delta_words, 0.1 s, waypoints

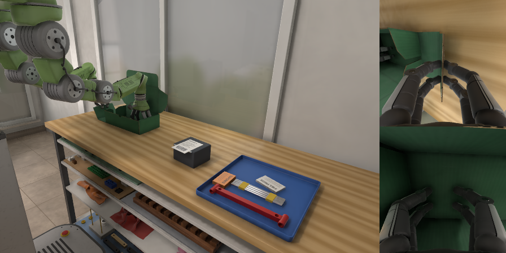R -262 490 1288, 0 100 1, -84 -1 54, 41, tips 18 -28 147, 18 29 147, -18 28 147, -18 -29 146. L -539 449 1481, 40 87 -29, -70 49 52, 0, tips 19 5 147, 18 -8 146, -18 -8 147, -18 5 147. Base. Camera 508, 1 36 93, 100 -3 0

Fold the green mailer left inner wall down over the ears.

R left 2 down 8 near 1 tipleft 1 open 2t500500500i500502502m500500500r500501500 L right 34 up 46 near 23 tipaway 7 ccw 1 tipleft 9t500486493i500519491m500522489r500480489 B500500500
